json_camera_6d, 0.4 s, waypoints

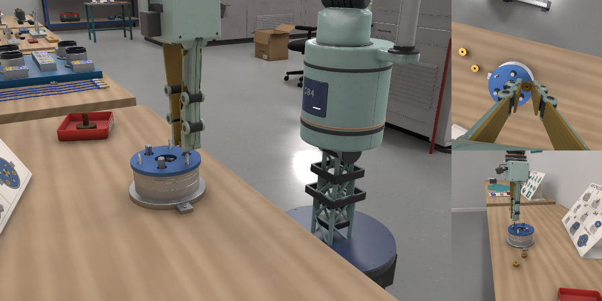R -69 -29 762, 1 92 38, 54 32 -78, 24. Camera 1231, -1 -93 -37
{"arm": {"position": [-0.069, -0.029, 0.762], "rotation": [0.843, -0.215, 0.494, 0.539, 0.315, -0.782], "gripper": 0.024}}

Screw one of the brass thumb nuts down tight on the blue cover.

{"arm": {"position": [-0.069, -0.026, 0.764], "rotation": [0.842, -0.208, 0.497, 0.539, 0.310, -0.783], "gripper": 0.016}}
